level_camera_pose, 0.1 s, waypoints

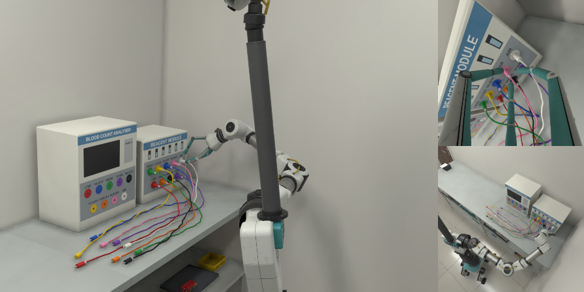R -113 578 2164, -71 59 38, 53 80 -26, 38, tips 0 -26 199, 22 12 200, -22 13 199. Base. Camera 1660, 1 23 97, 100 -6 0
R472644791429559538553580474038t500500500i500500500m500500500 B500500500

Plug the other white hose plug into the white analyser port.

R464644749420560501560580500040
